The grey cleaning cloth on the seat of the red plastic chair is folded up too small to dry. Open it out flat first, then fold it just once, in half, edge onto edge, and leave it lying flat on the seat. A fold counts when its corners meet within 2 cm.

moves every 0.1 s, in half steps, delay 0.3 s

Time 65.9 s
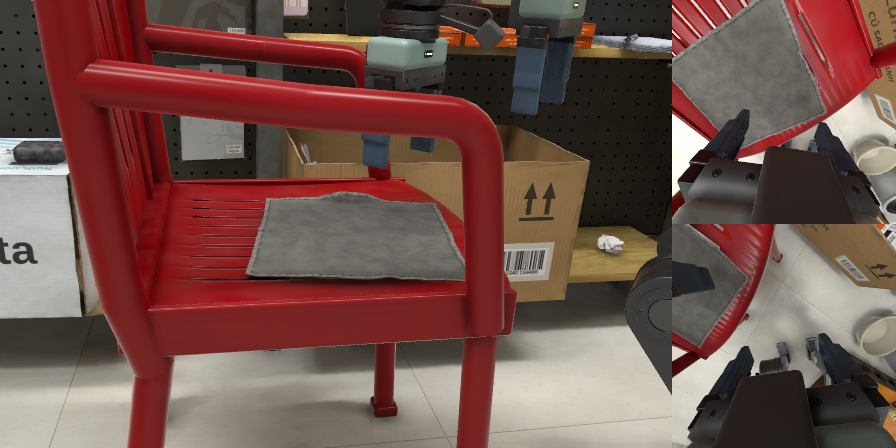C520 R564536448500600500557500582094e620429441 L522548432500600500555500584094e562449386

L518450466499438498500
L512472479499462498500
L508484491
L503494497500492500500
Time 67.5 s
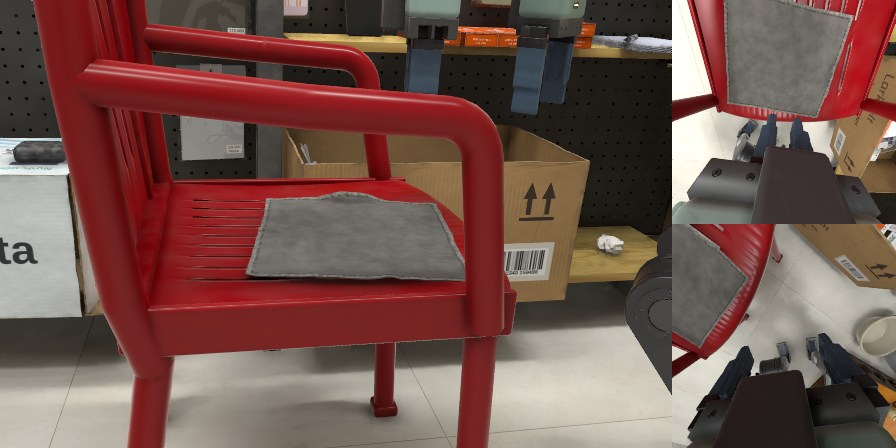C520 R564536447500600500557500582094e620429441 L524538427500600500498500600022e568436381

L441592575
L445594569
L460592549
L477588531
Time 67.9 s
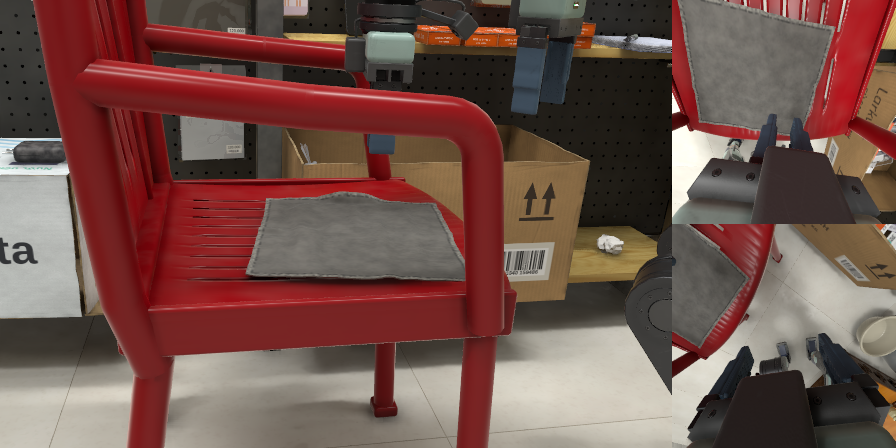C520 R564536447500600500557500582094e620429441 L515551438500600500498500600022e563454391

L490572514
L496554506
L499534503
hold
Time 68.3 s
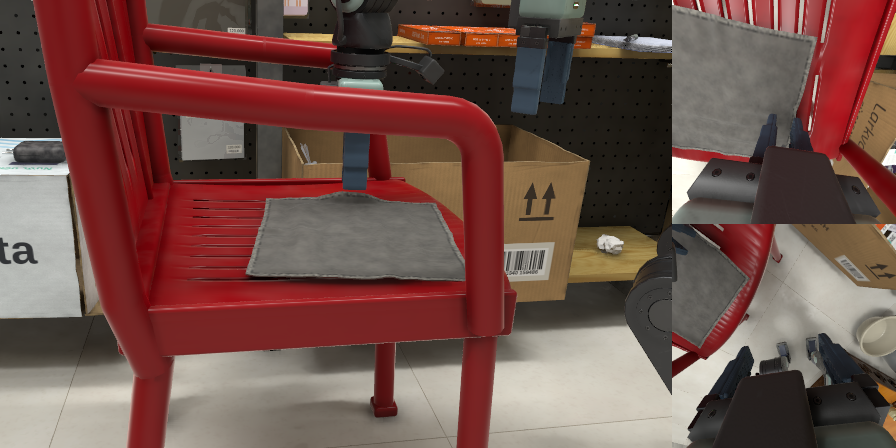C520 R564536447500600500557500582094e620429441 L509564445500600500498500600022e562477400

hold
hold
hold
L499502498500500500495
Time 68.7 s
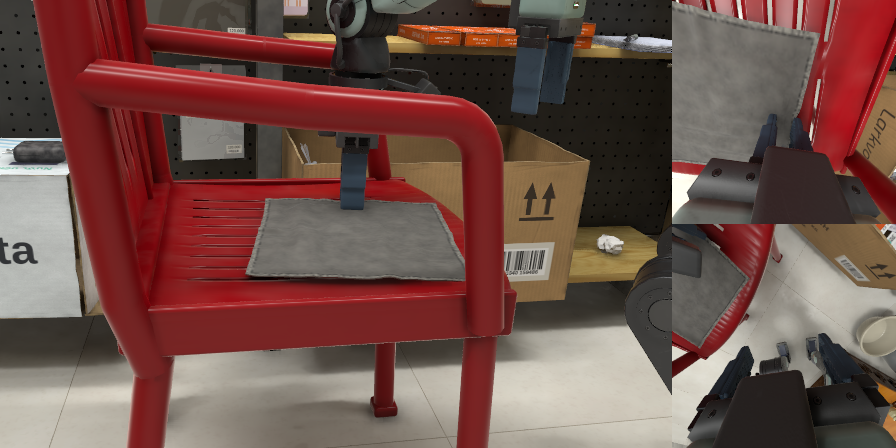C520 R564536448500600500557500582094e620429441 L508569446500600500498500600022e563484401

hold
L499502498500500500495
hold
L500502500500500500496
hold
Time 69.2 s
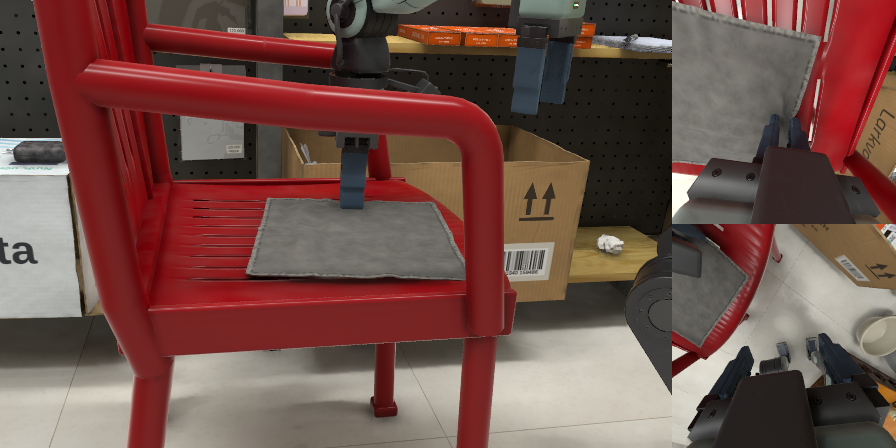C520 R564536448500600500557500582094e620429441 L508569446500600500498500600017e563484401

L500502500500500500497
hold
L502502499500500500497
hold
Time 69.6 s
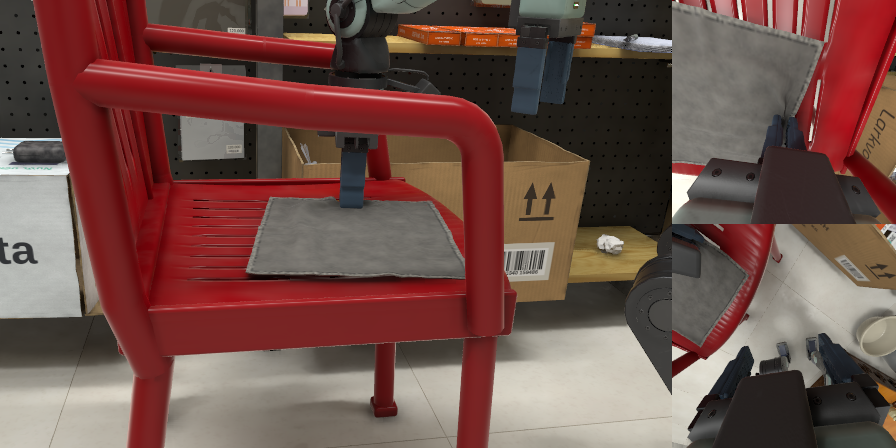C520 R564536447500600500557500582094e620429441 L508569446500600500498500600010e563484401

hold
L500502500
hold
L500502500499500498505
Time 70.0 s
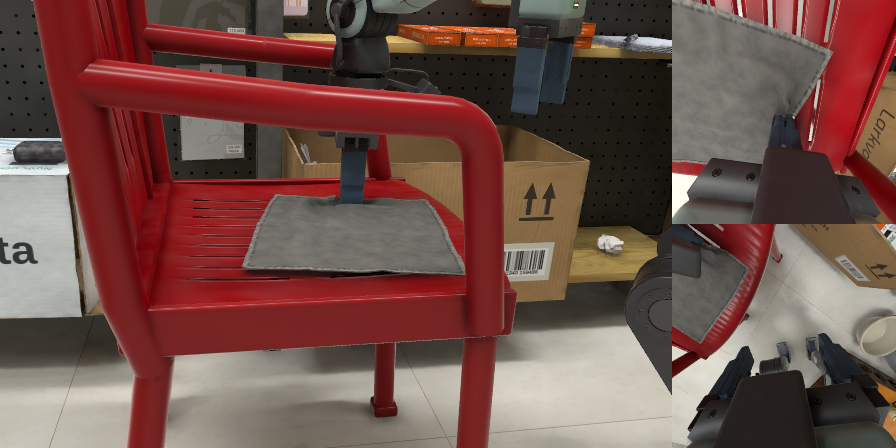C520 R564536447500600500557500582094e620429441 L508569446500600500498500600002e563484401

hold
hold
hold
hold
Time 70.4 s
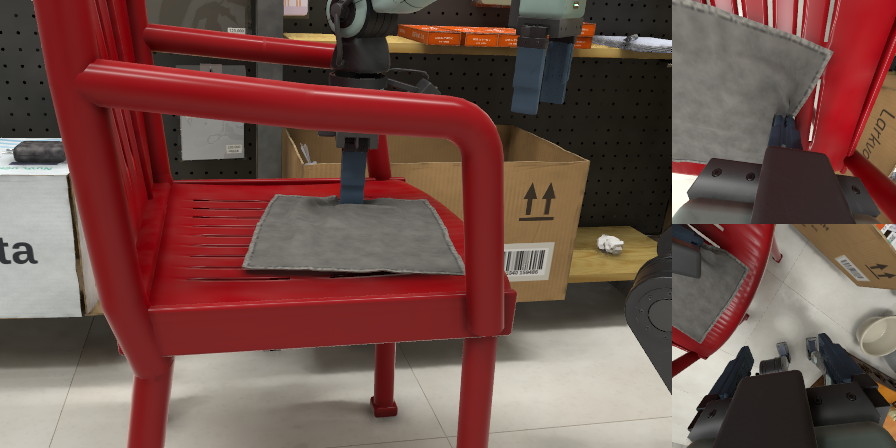C520 R564536447500600500557500582094e620429441 L508569446500600500498500600002e563484401

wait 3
L501490496
L501474491
L500446481
L501420472
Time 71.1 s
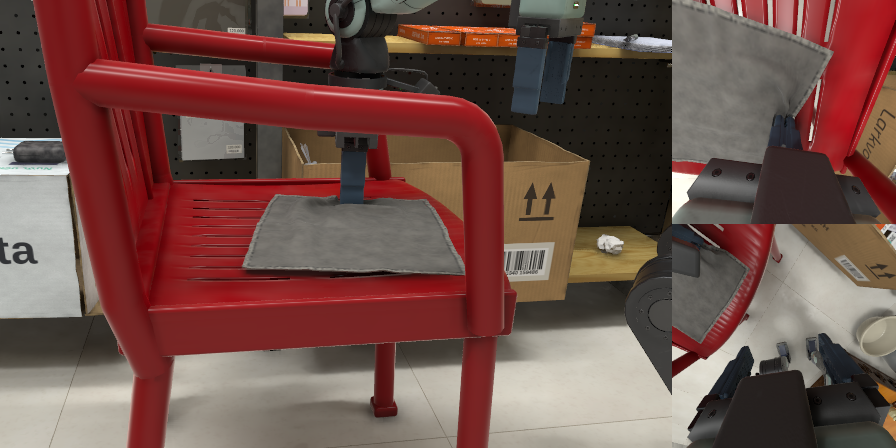C520 R564536447500600500557500582094e620429441 L508569446500600500498500600002e563485401

L501404451
L502402430
L503414406
L503432389
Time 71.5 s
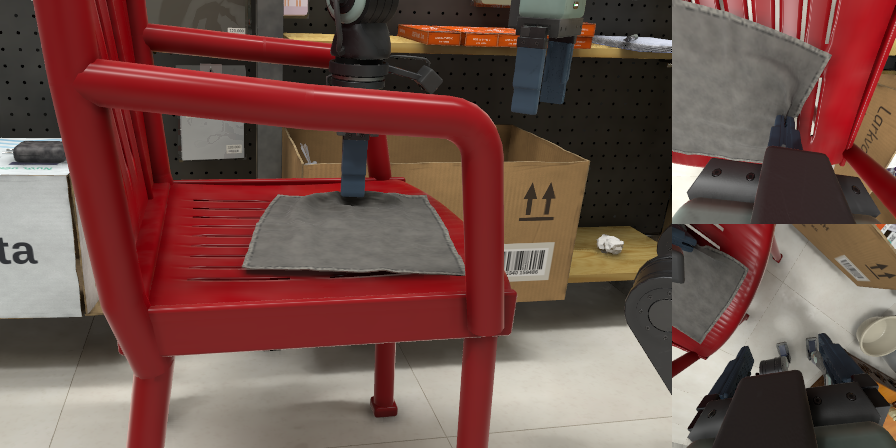C520 R564536448500600500557500582094e620429441 L508564444500600500498500600002e562477399

L503460377
L503488370
L504520372
L504546380
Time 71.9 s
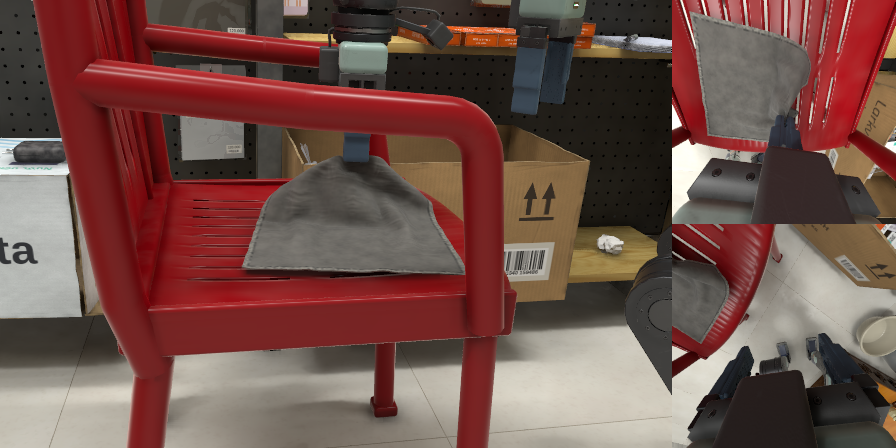C520 R564536448500600500557500582094e620429441 L508550432500600500498500600002e561458390

L503564400
L503574421
L501574445
L502572461
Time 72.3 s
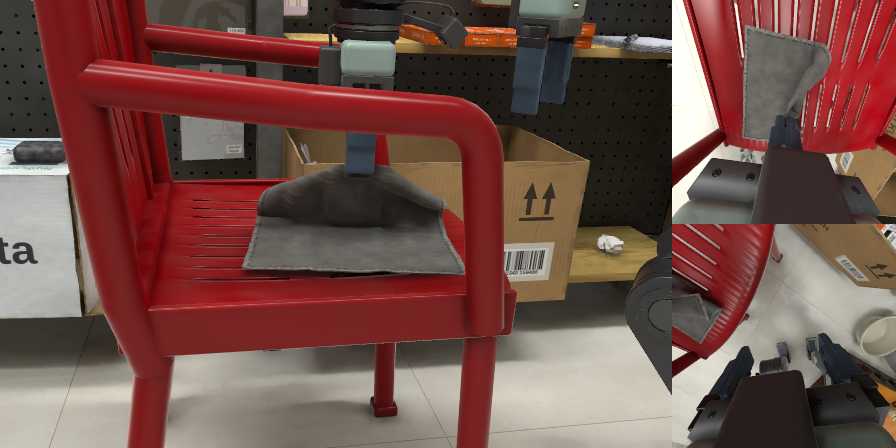C520 R564536447500600500557500582094e620429441 L509551413500600500498500600002e560449378

L501562472
L499550479
L499534485
hold
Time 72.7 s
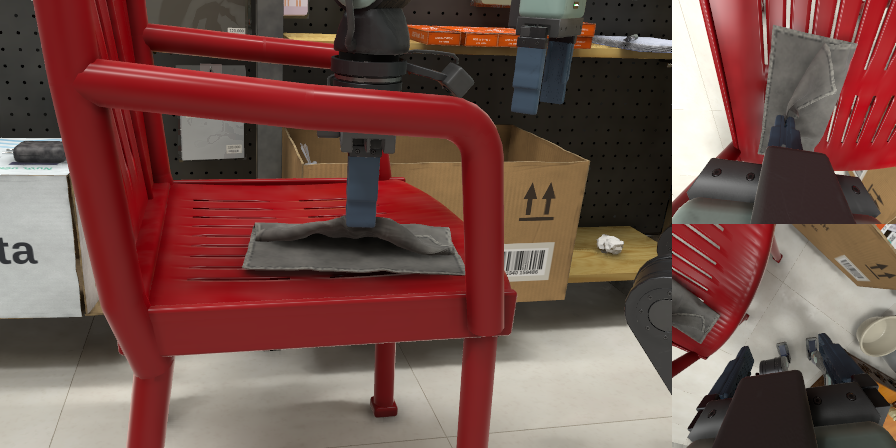C520 R564536447500600500557500582094e620429441 L509561403501600500498500600002e557453374

hold
hold
hold
hold
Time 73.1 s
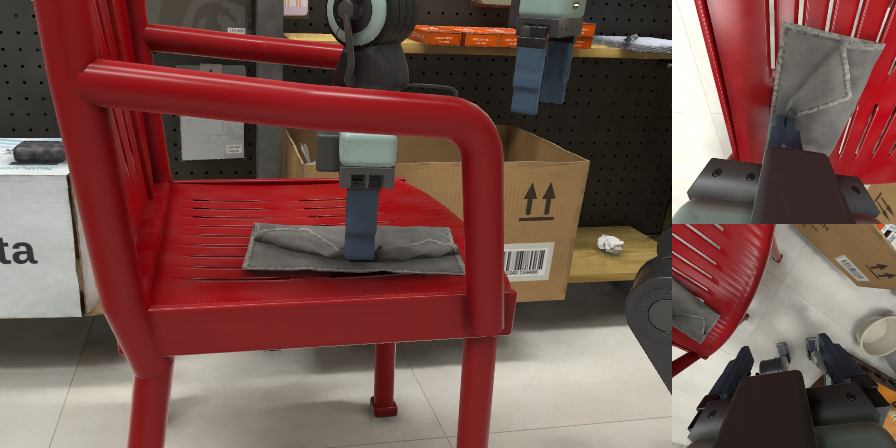C520 R564536447500600500557500582094e620429441 L509568400500600500498500600002e556457374

hold
L500502500500500500528
hold
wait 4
L500498500
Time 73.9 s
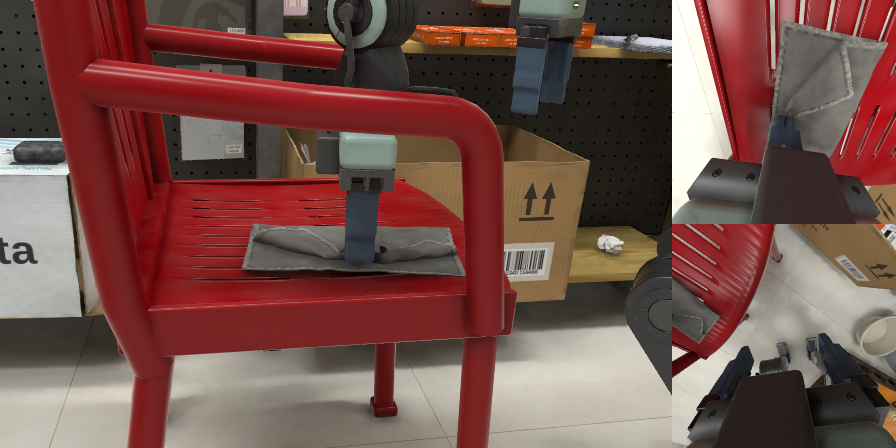C520 R564536447500600500557500582094e620429441 L509568400500600500498500600010e556457374

L500488500
L501474502
L504452505
L508432512
L523420530
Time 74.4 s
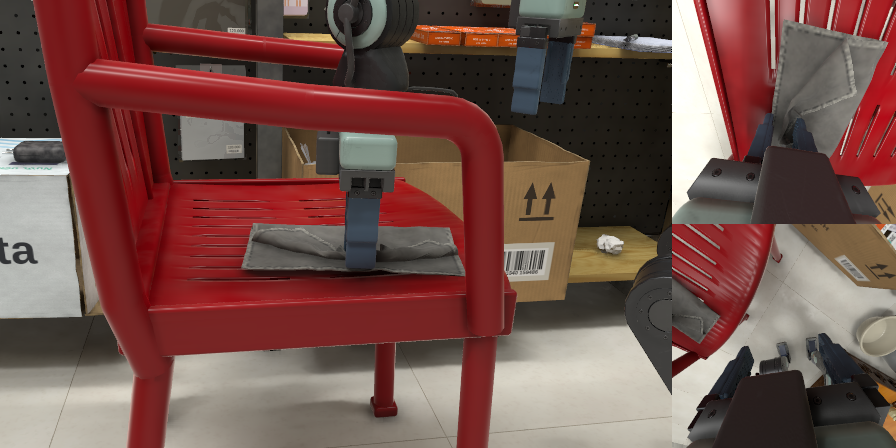C520 R564536447500600500557500582094e620429441 L509568400500600500498500600030e556457374

L535416549
L546422563
L547428565
L539442554
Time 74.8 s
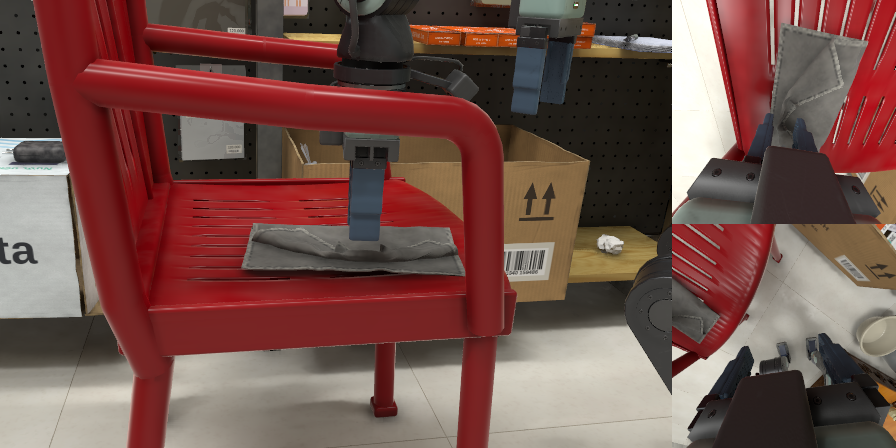C520 R564536447500600500557500582094e620429441 L510560402500600500498500600030e558450373

L530456540
L519474525
hold
hold
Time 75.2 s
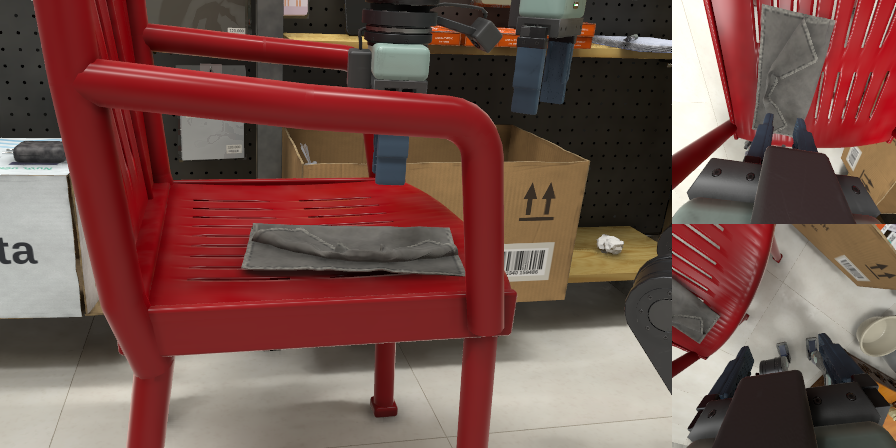C520 R564536447500600500557500582094e620429441 L517548411500600500498500600030e563442376

hold
hold
L503508501500492500470
L504518501498478501500e495510504
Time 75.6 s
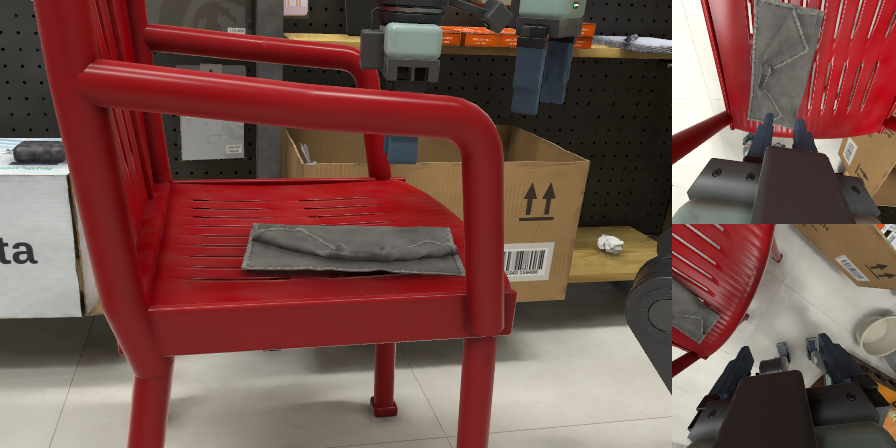C520 R564536448500600500557500582094e620429441 L519545414500600500498500600030e565440377

L509538501498458501500e494518515
L511556503497438499500
L513574502497422499500
L516586503496418499500
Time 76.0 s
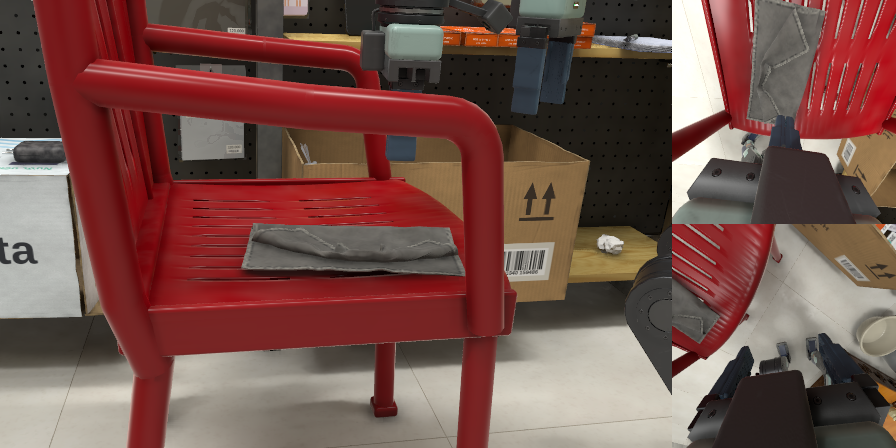C520 R564536448500600500557500582094e620429441 L519546414500600500495500600000e565440377

L513592502496434499500
L509588501498456501500
L504574499
L502556499
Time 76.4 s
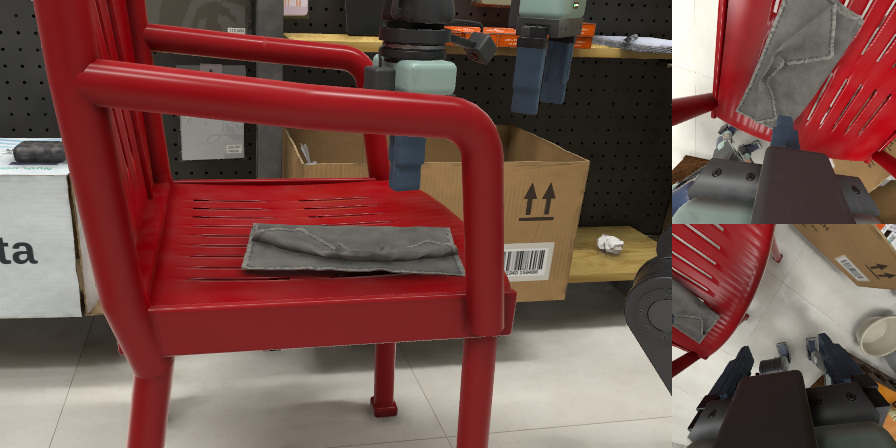C520 R564536448500600500557500582094e620429441 L521555414501600499461502592000e563445382

L500534500
L500518500
hold
hold
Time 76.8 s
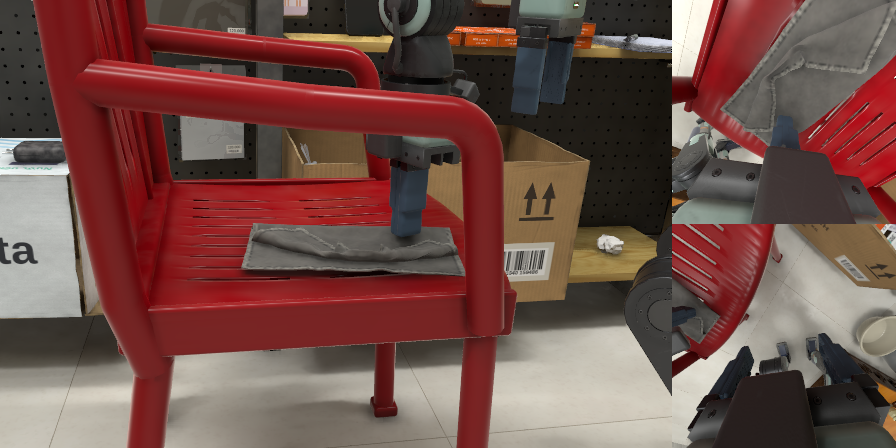C520 R564536447500600500557500582094e620429441 L522567414501600498445503583000e561452386

hold
L508502487500500500540
L515502476500500500540
L523502463500500500540
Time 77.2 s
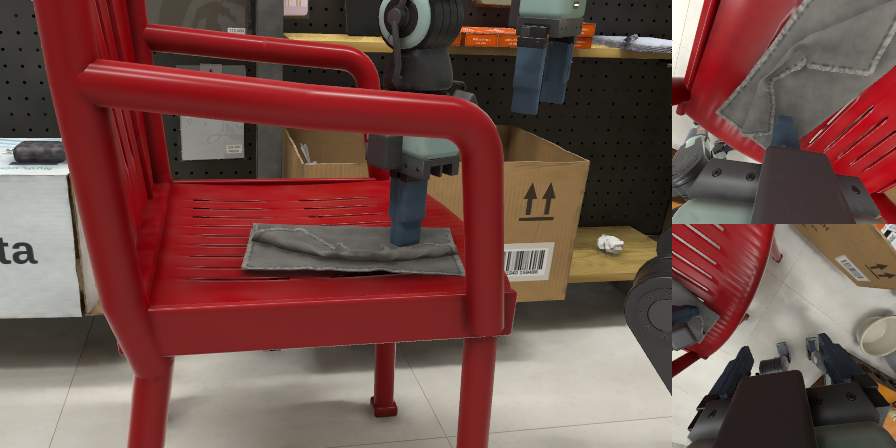C520 R564536448500600500557500582094e620429441 L522569414501600498444502583000e561454387

L527502460500500500540
L530502456499500498540
L528502459499500498523
L523502469
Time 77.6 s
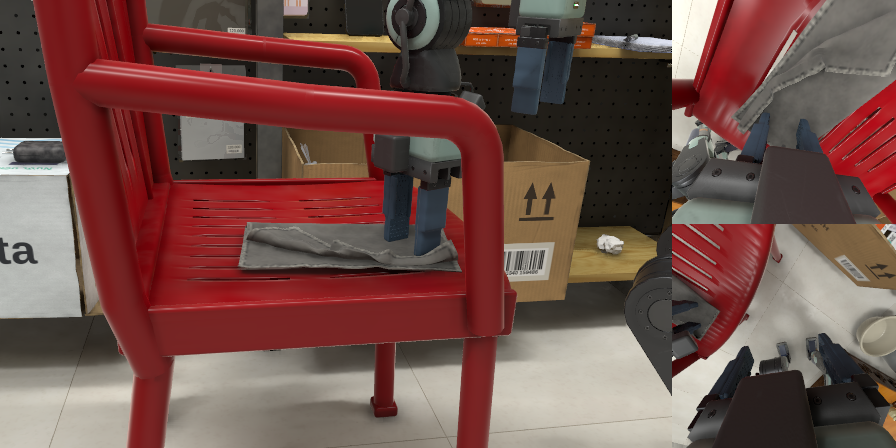C520 R564536447500600500557500582094e620429441 L524569411501600498444502583054e561452385

L515500480
L508490491
L503474497500502500500
L497450503503508501500
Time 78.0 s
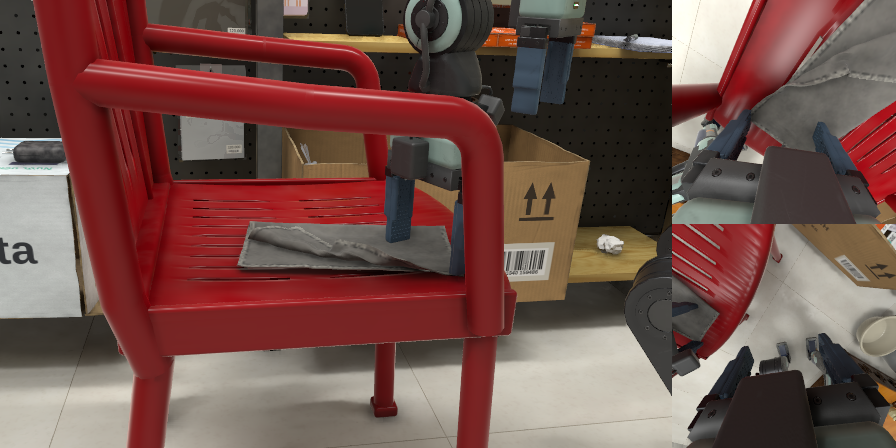C520 R564536447500600500557500582094e620429441 L528569406501600499444502583090e562448383

L492428509503516503500
L480416523503538501500
L468414536503560501500
L462420544500580500500
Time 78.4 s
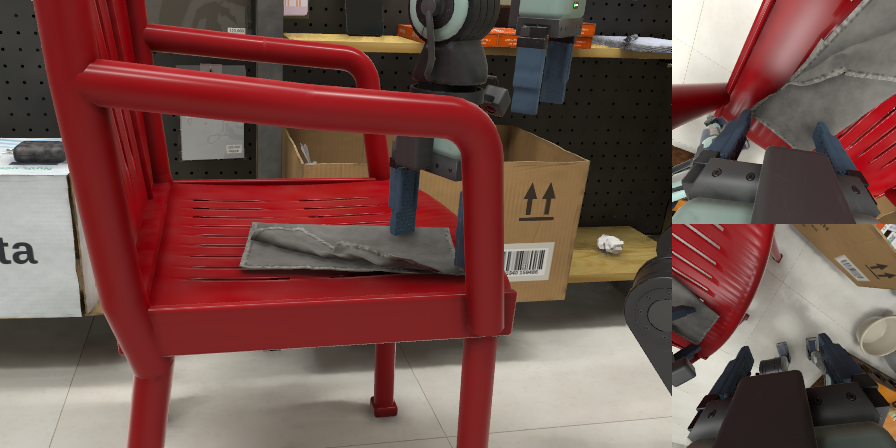C520 R564536447500600500557500582094e620429441 L528565405501600499446501584090e563446381

L460428543500590500500
L463436542500592500500
L466444537500586500500
L474456530500572500500
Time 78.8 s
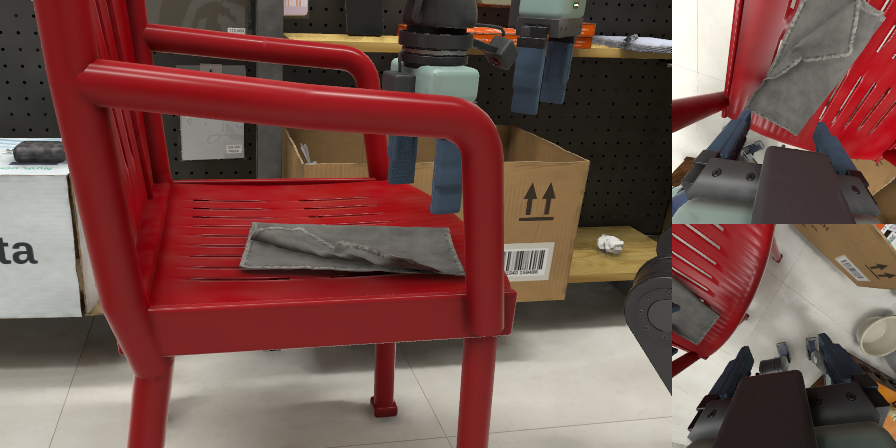C520 R564536448500600500557500582094e620429441 L524553410500600500472500596090e565440378

L480466523500554500500
L489480512500534500500
L494490506
hold
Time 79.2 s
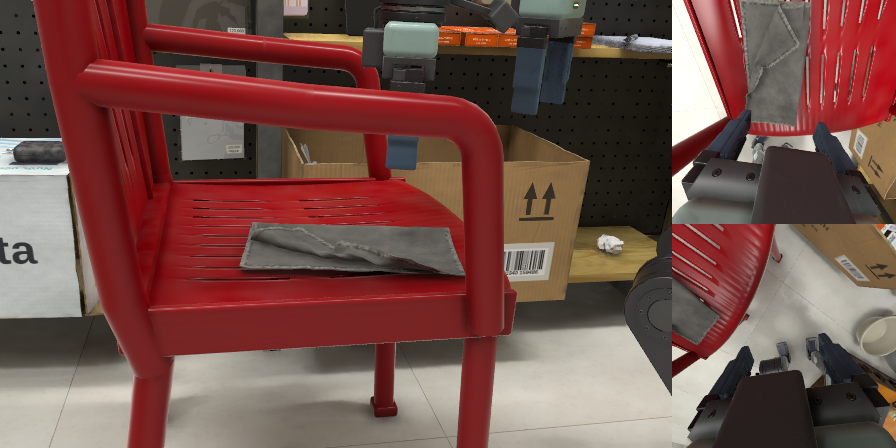C520 R564536447500600500557500582094e620429441 L519544415500600500515500599090e564440377

hold
hold
hold
L491510499500508500460
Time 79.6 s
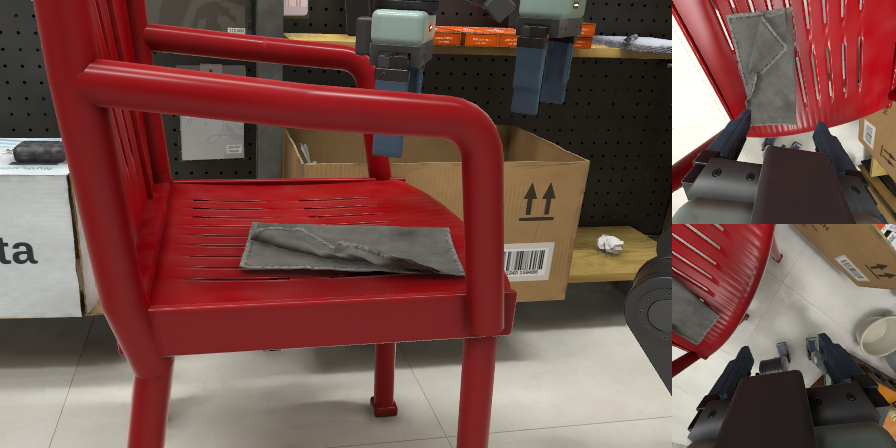C520 R564536447500600500557500582094e620429441 L518543417500600500526500597090e564440377

L477522499498518501460
L455546498498534501460
L434564497496548501460
L418584496497560503460
L412594496497566503484
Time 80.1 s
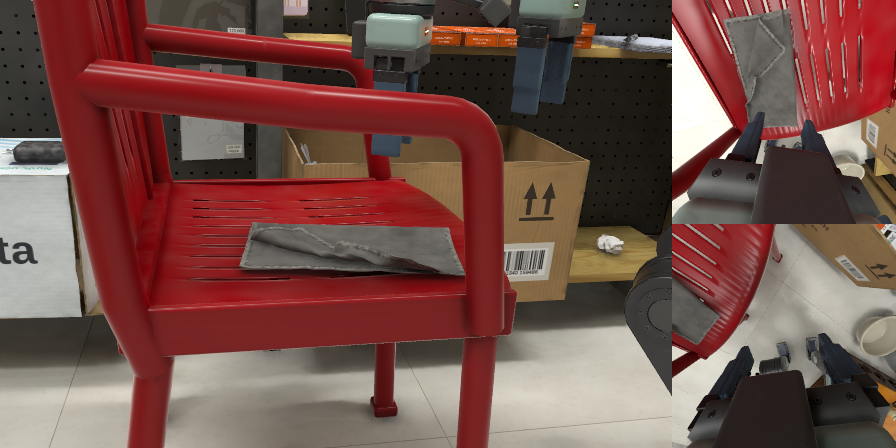C520 R564536447500600500557500582094e620429441 L517544417500600500530500595045e564441377

L429600496499552503500
L453596499498536501500
L476582497
L490562501
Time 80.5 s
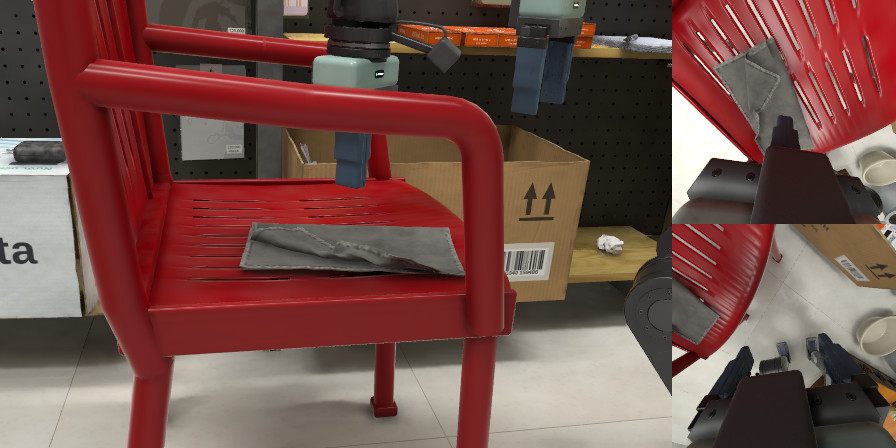C520 R564536448500600500557500582094e620429441 L505556416499600498556502583000e558455379

L496538499
L500520500501500502500
hold
hold
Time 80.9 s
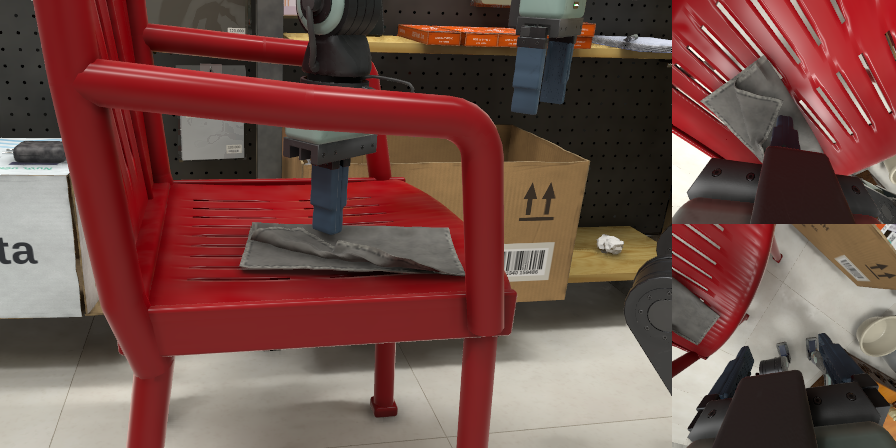C520 R564536447500600500557500582094e620429441 L501568416499600498566503575000e555469381

hold
L500502500
L499502498500500500540
L490502489500500500540
L482502477500500500540
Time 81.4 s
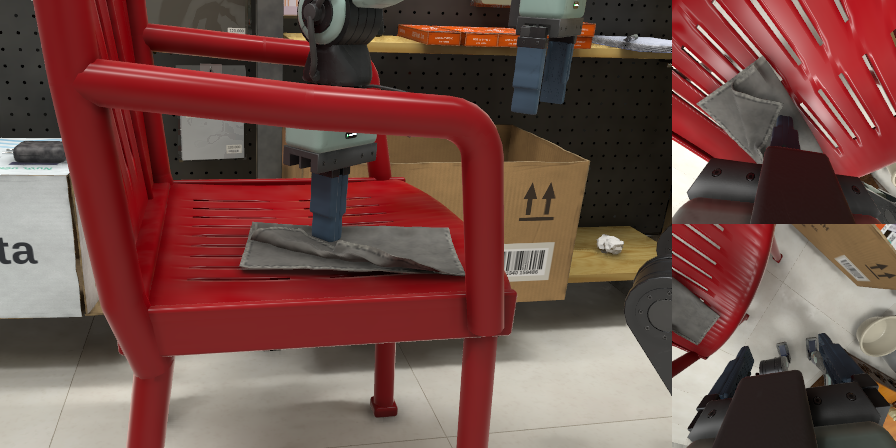C520 R564536448500600500557500582094e620429441 L501569416498600498566503576000e554471382

L472502467500500500540
L468502460500500500540
L468502460500500500517
L468502460
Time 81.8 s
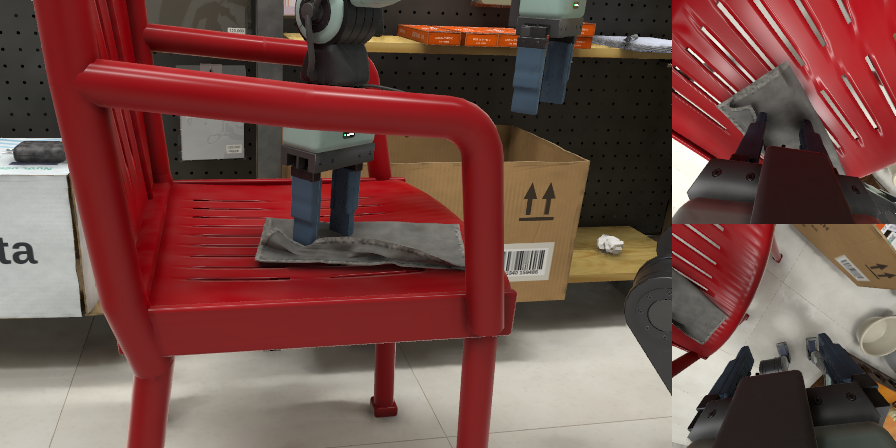C520 R564536447500600500557500582094e620429441 L500569415498600498566503575049e554471381

L475502470
L485500480
L492490490500500500500
L497474497
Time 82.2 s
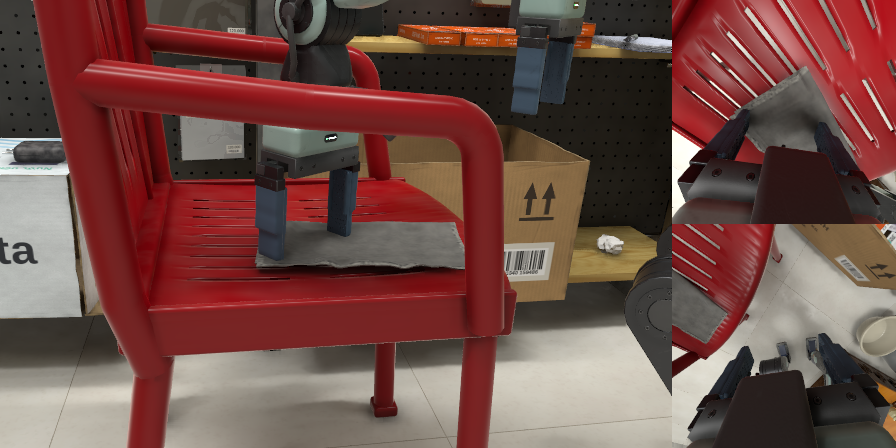C520 R564536448500600500557500582094e620429441 L495569410498600499566502575094e553474378

L504448501501498497500
L515424506503494497500
L535410511503484497500e511410477
L559404518503474497500e525386479
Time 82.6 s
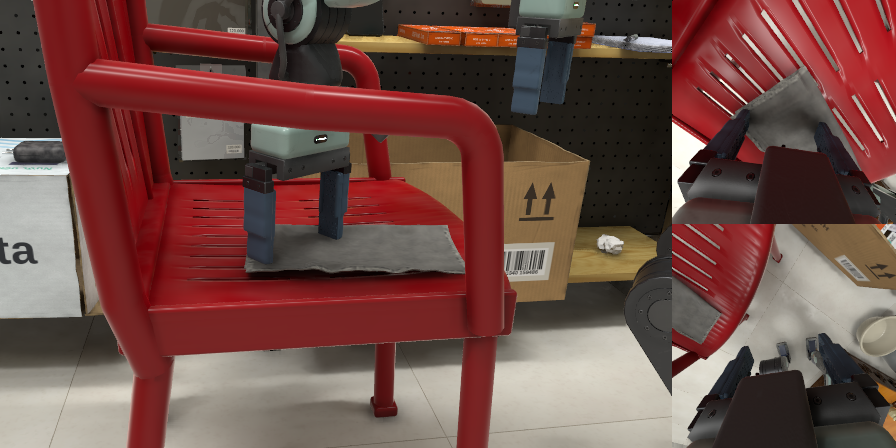C520 R564536447500600500557500582094e620429441 L493568407498600499566502576094e553474377

L578402525502464499500e532376483
L591402527500456500500
L600404528500448500500
L606408528499442498500
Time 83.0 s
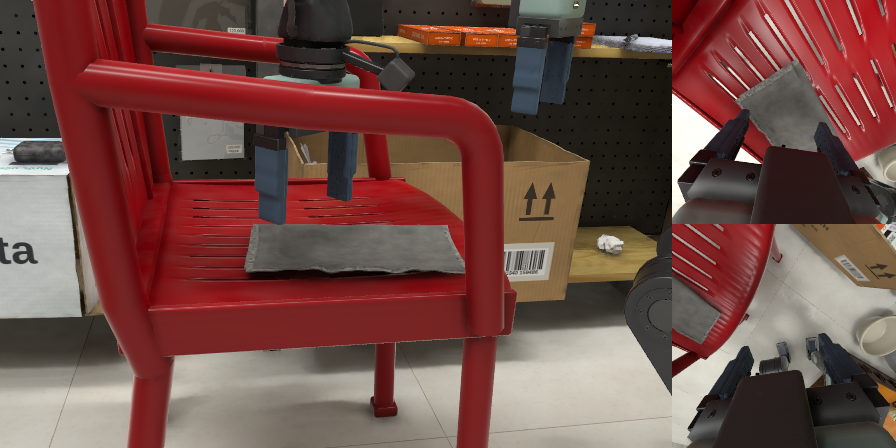C520 R564536448500600500557500582094e620429441 L497556408500600500561500579094e554463375

L604416528499440498500
L595424527499440498500
L577440523499450498500
L558456516500462500500
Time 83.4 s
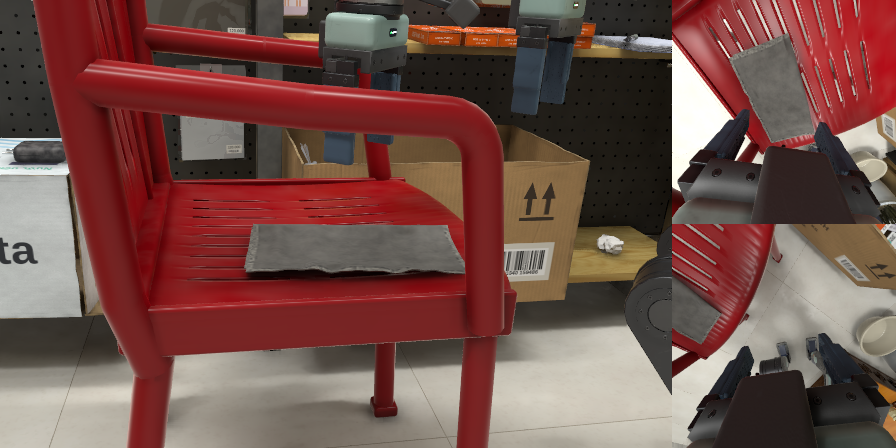C520 R564536447500600500557500582094e620429441 L511542413499600500540500592094e561444373

L535474509500476500500
L518486504
hold
hold
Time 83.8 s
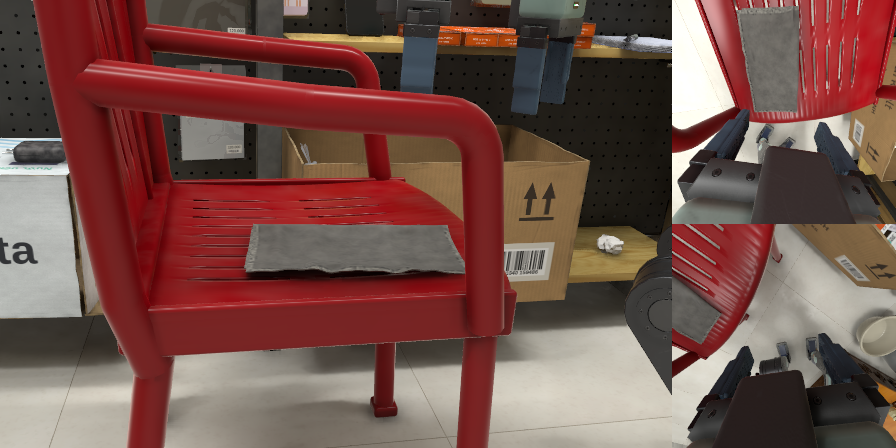C520 R564536447500600500557500582094e620429441 L523532416500600500514500599094e569432373

hold
hold
hold
hold
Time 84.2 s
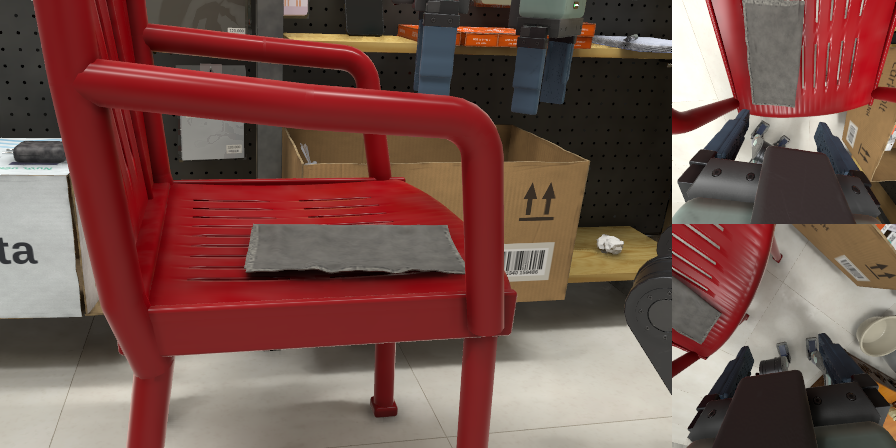C520 R564536447500600500557500582094e620429441 L526530417499600500508500600094e571430373

hold
hold
hold
hold
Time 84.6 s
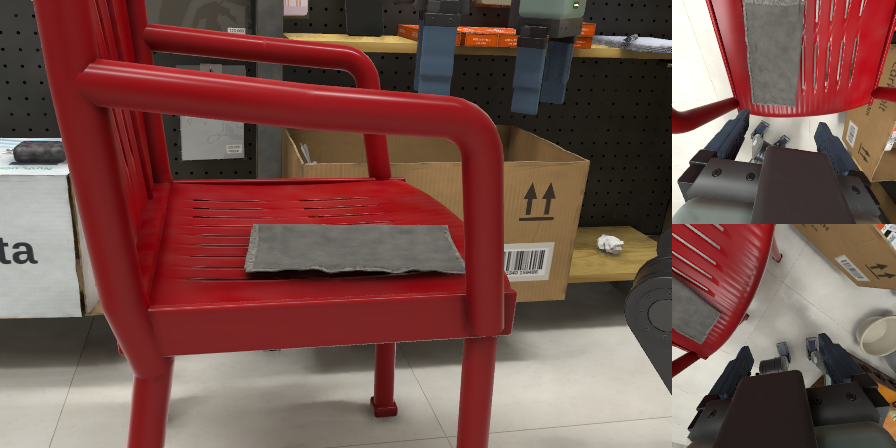C520 R564536448500600500557500582094e620429441 L526530417499600500508500600094e570430373

hold
hold
hold
hold
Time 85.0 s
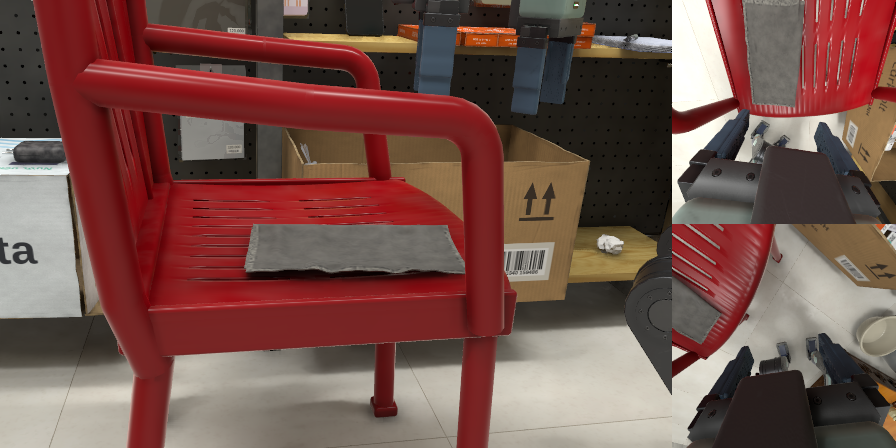C520 R564536448500600500557500582094e620429441 L526530417499600500508500600094e570430373

done
